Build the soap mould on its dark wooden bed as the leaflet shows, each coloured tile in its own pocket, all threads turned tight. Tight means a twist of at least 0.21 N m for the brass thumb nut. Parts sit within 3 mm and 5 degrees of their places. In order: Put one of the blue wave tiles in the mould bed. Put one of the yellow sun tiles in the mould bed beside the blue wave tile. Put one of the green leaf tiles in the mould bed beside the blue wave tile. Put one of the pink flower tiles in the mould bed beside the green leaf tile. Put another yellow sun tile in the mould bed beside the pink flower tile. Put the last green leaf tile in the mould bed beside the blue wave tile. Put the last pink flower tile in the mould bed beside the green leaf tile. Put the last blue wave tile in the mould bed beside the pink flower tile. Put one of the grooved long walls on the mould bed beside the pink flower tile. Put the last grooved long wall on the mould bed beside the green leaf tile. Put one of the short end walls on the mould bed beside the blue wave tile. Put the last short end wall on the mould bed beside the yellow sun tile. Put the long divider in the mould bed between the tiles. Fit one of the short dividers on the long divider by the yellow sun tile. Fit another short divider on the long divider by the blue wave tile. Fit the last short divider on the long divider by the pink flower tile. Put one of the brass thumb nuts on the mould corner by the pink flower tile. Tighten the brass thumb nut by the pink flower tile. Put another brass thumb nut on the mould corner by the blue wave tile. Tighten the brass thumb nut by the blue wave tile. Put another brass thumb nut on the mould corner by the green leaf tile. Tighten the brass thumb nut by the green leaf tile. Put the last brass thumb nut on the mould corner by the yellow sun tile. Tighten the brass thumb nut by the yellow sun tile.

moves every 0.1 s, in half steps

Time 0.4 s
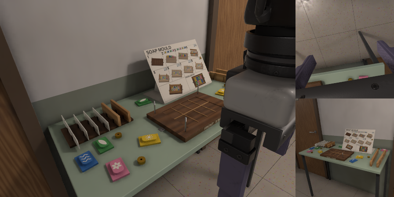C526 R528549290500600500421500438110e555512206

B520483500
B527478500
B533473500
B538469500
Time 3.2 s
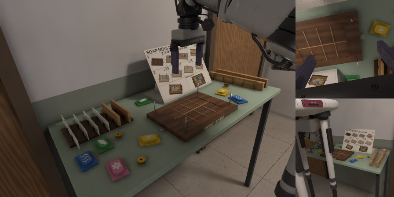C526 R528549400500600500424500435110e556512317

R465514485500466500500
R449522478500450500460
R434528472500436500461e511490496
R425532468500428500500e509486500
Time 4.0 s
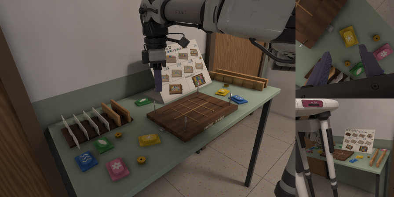C526 R501561388500600500509500400050e557510317

R423532467500424500500
R424532469500424500500
R422532470499424503500
R423532467499424503500
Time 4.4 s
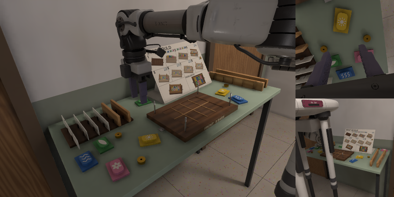C526 R484568381500600500560500420050e552510321

R423532467500426500500
R424534469500426500500
R422534470501424502500
R424532469501424502500
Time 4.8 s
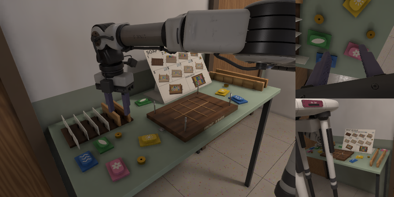C526 R470574375501600500590499457050e545513325

R424532469500424500500
R422534470500424500500
R422534470501424502500
R424534469499426503500
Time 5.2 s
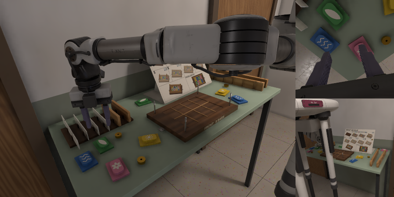C526 R452582367501600501598499518050e537517333

R427538471498428501500
R434542475500434500500
R446546480500448500500
R462546484500462500500
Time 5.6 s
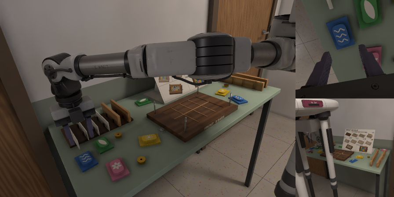C526 R439591362501600500582499558050e528525343

R478538494501480502500
R490530499499492503500
R496516502
R499506503500500500500
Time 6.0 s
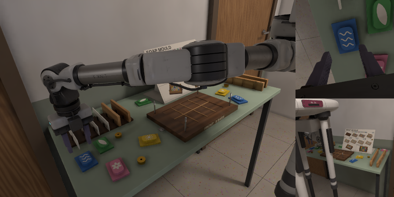C526 R437596361500600500578500563050e526529346

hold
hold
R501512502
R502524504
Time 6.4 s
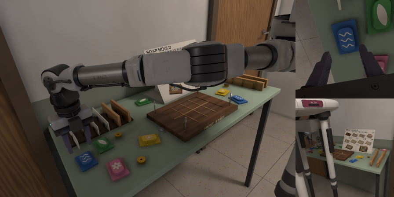C526 R437598361500600500578500563050e526529346

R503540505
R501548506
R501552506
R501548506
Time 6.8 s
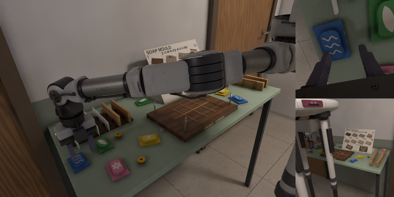C526 R438607363500600500578500563050e525534346

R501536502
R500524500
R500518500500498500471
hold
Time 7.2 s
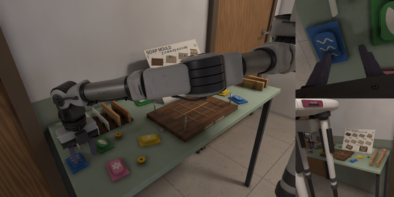C526 R438610363499600499577501563049e525535346

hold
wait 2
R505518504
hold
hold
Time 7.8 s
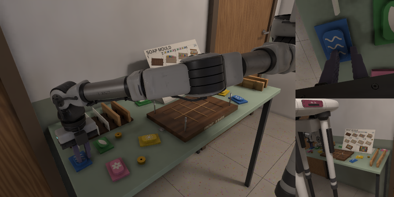C526 R437610362498600499577502564021e525535346

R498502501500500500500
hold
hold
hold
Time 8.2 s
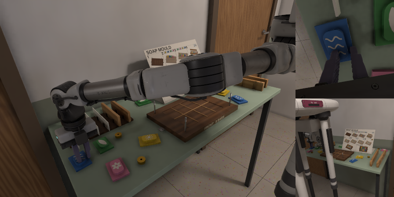C526 R437610362498600498577503564021e525535346

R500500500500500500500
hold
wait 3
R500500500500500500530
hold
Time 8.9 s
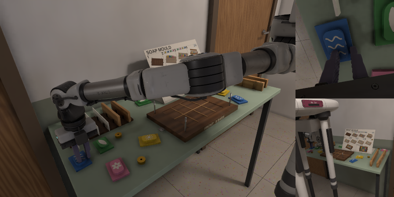C526 R437610362498600498577503564021e525535346

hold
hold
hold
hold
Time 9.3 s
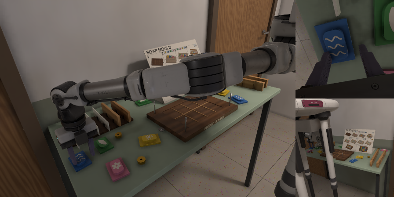C526 R437610362498600498577503564050e525535346

R501498502502500499500
R505496502503500496500
R505490502503502496500
R503484501
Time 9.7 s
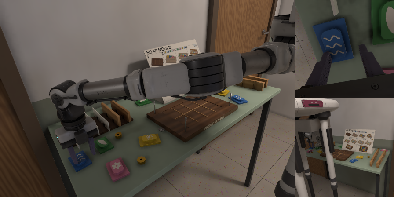C526 R438609363500600500577500563050e525535346

R502484499
hold
hold
hold
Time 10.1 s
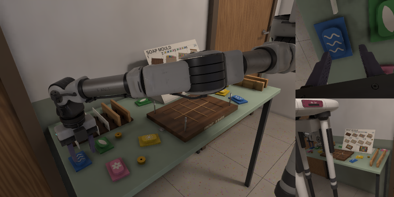C526 R438607363500600500578500563050e526534345

R496494502
R490488503502498499500
R479492503
R470502503500496500500
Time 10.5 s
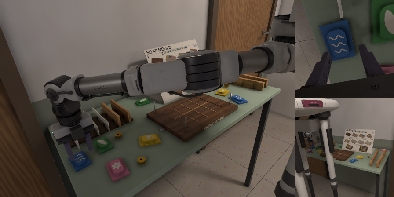C526 R435605363500600500577500564050e524534349

R477510504
R489512501
hold
R498502501
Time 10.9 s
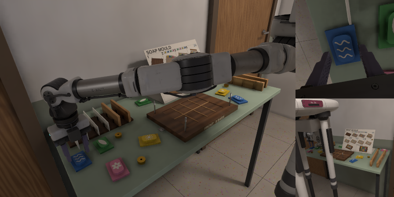C526 R432607363500600500576500565050e522536354

R498500501
hold
R500502500
R500512500
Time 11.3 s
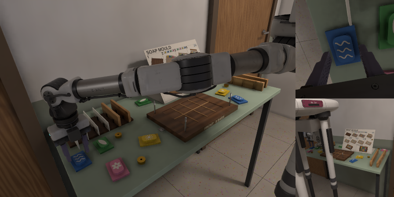C526 R432607363500600500576500565050e521536354

R498522501
R498526501
R498522501
R500512500
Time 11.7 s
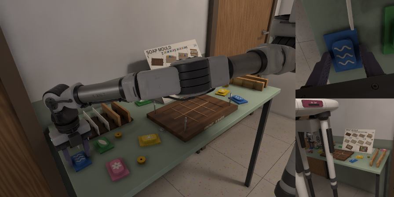C526 R432612364500600500576500565050e521539355

hold
hold
R500502500500500500470
hold
hold
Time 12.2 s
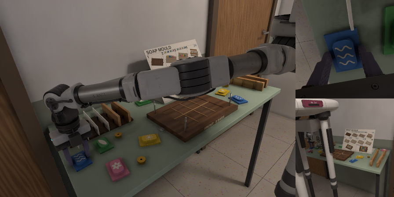C526 R432612364500600500576500565048e521539355

hold
hold
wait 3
R503488501
R507472505
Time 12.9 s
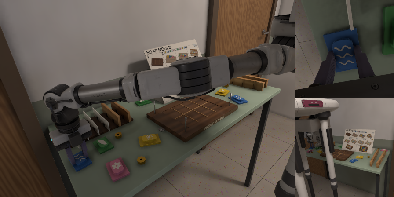C526 R432611364500600500576500565033e521539354

R528454519
R557448537
R582458551
R595476562
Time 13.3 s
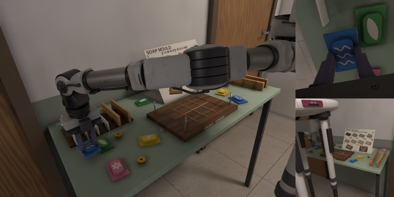C526 R443602370499600500576501565033e528529342

R601492568501502497500
R603498567
R603500567502502499500
R603500567500502500500
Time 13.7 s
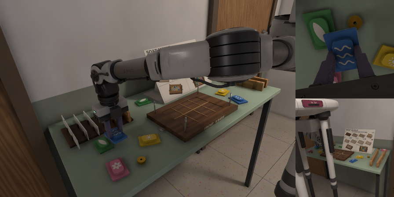C526 R462601382500600500577500564033e536522332

R602500570
R602500570
R601500572
R599500573502502499500
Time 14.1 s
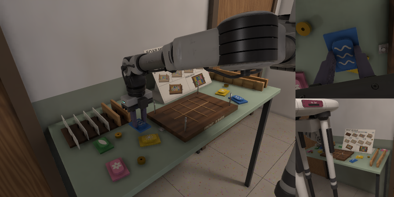C526 R486601398499600500577501563033e539516330

R598500574
R597500577499502498500
R594500581499502498500
R593500582
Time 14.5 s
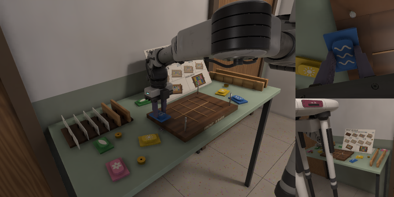C526 R506601414500600500578500562033e537512335

R590502581502502499500
R586502578502504499500e464502551
R574504569e466504551
R560506556500502500500e470504546
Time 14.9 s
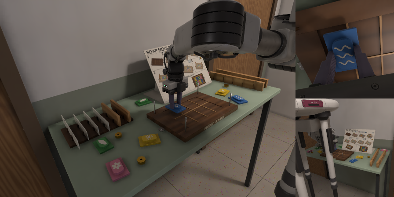C526 R524601430500600500579500561033e530512345

R540508535
R525508521
R509506509
hold
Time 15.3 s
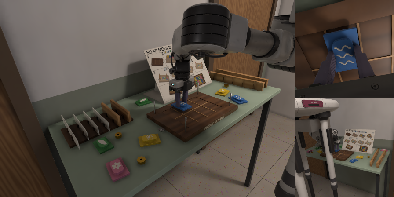C526 R530603435500600500580500560033e527512351

R500500500
hold
R500500500
R499508503502500499500
R500518504
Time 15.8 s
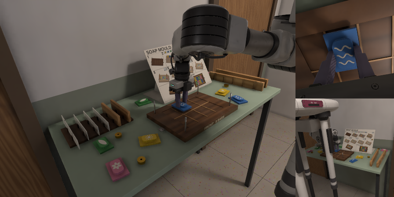C526 R530604435500600501580499560033e527513351

R502520504
R501516502
R500508500
hold
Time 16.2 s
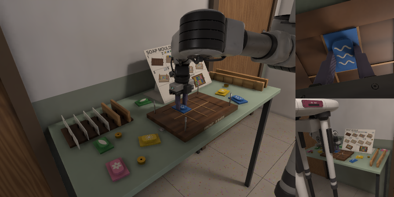C526 R531607436500600501580499560033e526515351

hold
R500502500500500500511
hold
hold
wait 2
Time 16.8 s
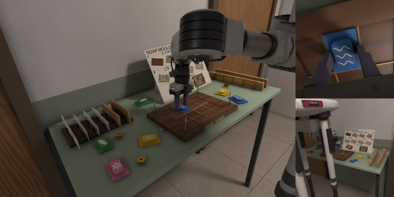C526 R531607436500600501580499560044e526515351

hold
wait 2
R499486498
R496472493500496500500
R481464474500482500500
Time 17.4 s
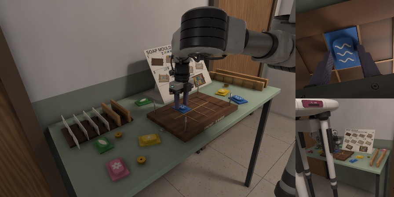C526 R530604435500600501579499561044e527513350

R461468450499468498506
R442478427501454497500
R432490409502444499500
R427496403500438500500
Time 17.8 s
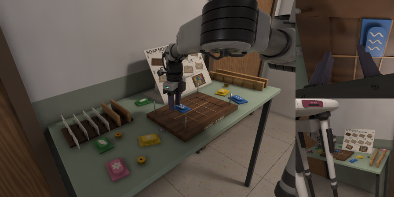C526 R519599421501600502556498583044e536510337

R427500403497438499500
R427502403497440499500
R427502405500440500500
R433504411500444500500
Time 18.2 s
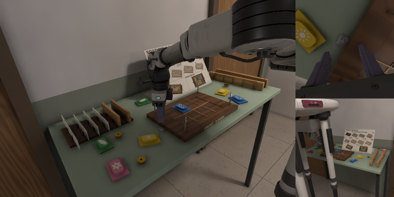C526 R504600401501600501515499599050e545509327

R441510421500450500500
R451518436498460501500
R463526454498470501500
R478528473498482501500
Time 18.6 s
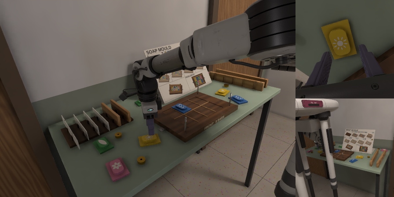C526 R493603388501600501484499599050e548511324

R490524490
R498514496500498500500
hold
R500500500
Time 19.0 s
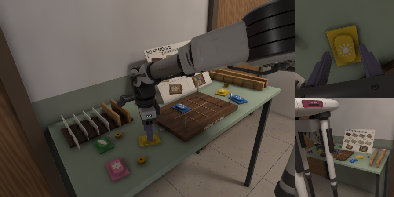C526 R492607386501600501481499598050e547513324

hold
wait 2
R501512502
R501524502
R501528502
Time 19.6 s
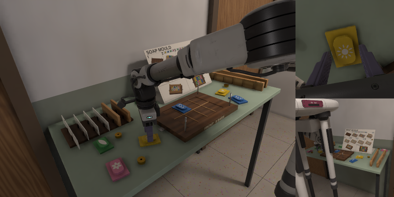C526 R492609386501600501481499598050e546514324

R501524502
R501514502
hold
hold
R500504500500500500470
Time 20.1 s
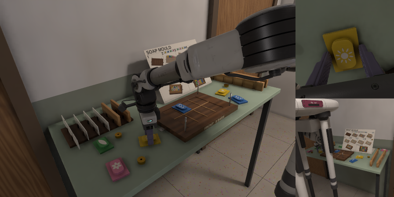C526 R492612386501600501481500598050e546516324

hold
hold
hold
hold
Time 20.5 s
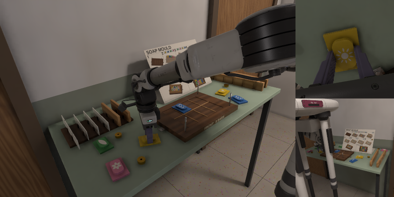C526 R492612387501600500481500598033e546515324

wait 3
R503488501
R506472506500504500500
R515456524500520500500e505482502
R530450547500538500500
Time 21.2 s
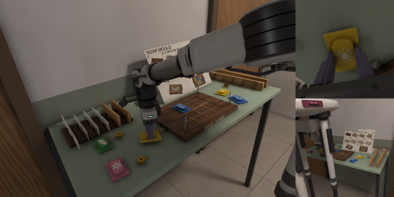C526 R494607389500600501487499599033e547513324

R546464571500554500500
R556482586500568500500
R560494593500574500500
R561498594502574499500
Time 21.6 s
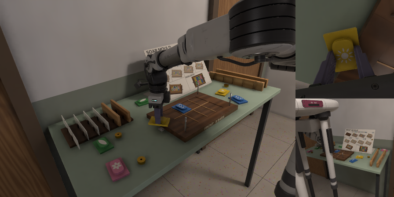C526 R504602405500600500532500595033e542511330

R556500590502570499500
R550502580500562500500
R543504566500550500500
R534506550502540499500
